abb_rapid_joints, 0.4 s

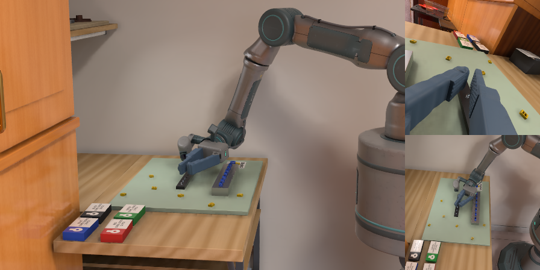R joints 12 71 85 81 80 20, 635 119 56, 13 97 -22, 99 -12 5, 8. Torso joints 222. Base. Camera -244 1725 536, 44 -87 -21, -89 -45 -1
MoveAbsJ [11.9,71.1,85.3,80.8,80.0,20.4], vmax, fine, tool0;
g_MoveTo 8.0;
Set_torso [221.7];
Set_base [0.0,0.0,0.0];

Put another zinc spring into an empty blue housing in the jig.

MoveAbsJ [11.5,72.2,84.1,81.4,79.6,20.9], vmax, fine, tool0;
g_MoveTo 9.0;
Set_base [0.0,-0.2,0.0];
